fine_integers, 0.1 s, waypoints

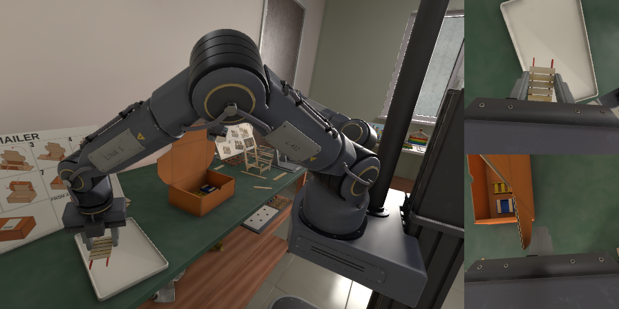R 632 -85 156, 0 43 -91, 100 0 0, 0. L 500 487 74, 22 -17 -96, -61 -79 0, 42. Base. Camera 31 728 461, 48 -82 -30, -85 -53 9
63154,-8548,15622,-19758,-19799,-4402,0,50009,48748,7403,28574,-9769,4078,4203,0,0,0

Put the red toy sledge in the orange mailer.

63141,-8551,15641,-19937,-19670,-4365,31,50697,44270,10573,28541,-9910,4085,3918,-10,-11,-7
